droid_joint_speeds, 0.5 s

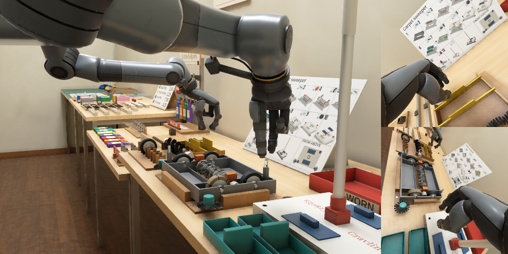R joints 1 64 -24 126 60 -52 -8, 463 -220 974, 0 -1 -100, 66 76 0, 26, tips 16 26 123, 25 68 125, 6 68 124, -13 40 66. L joints 8 46 -21 95 31 -50 24, 594 358 921, 3 0 -100, -100 4 -3, 16, tips 17 -30 124, 25 -64 125, 6 -63 125, -13 -40 65. Torso joints 796. Base. Camera 82 -846 1130, 34 93 -16, 94 -35 0

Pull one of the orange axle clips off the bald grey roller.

[0.00, 0.00, 0.00, 0.00, 0.00, 0.00, 0.00, 0.72, 0.000, 0.000, 0.000, 0.000, 0.000, 0.000, 0.000, 0.000, 0.000, 0.000, 0.000, 0.000, 0.00, 0.03, 0.03, 0.07, 0.03, -0.06, 0.01, 0.82, 0.000, 0.002, 0.000, 0.000, -0.004, 0.000, 0.000, 0.003, -0.002, 0.000, 0.000, 0.000, 0.000, 0.000, 0.000, 0.000]
